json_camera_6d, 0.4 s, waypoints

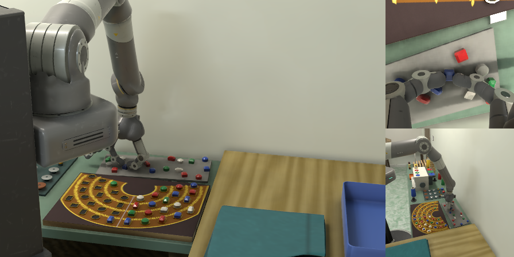R -213 116 2032, -7 92 40, -88 -24 41, 10, tips 0 -19 159, 30 124 158, 0 15 161, -30 125 157. Base. Camera 892, 2 -93 -37
{"arm": {"position": [-0.213, 0.116, 2.032], "rotation": [-0.467, 0.321, -0.824, -0.882, -0.241, 0.406], "gripper": 0.010, "thumb": [0.000, -0.019, 0.159], "index": [0.030, 0.124, 0.158], "middle": [0.000, 0.015, 0.161], "ring": [-0.030, 0.125, 0.157]}, "base": [0.000, 0.000, 0.000]}

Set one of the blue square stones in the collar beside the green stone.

{"arm": {"position": [-0.215, 0.104, 2.019], "rotation": [-0.474, 0.319, -0.821, -0.878, -0.243, 0.413], "gripper": 0.008, "thumb": [0.000, -0.019, 0.158], "index": [0.030, 0.120, 0.162], "middle": [0.000, 0.013, 0.159], "ring": [-0.030, 0.119, 0.162]}, "base": [0.000, 0.000, 0.001]}
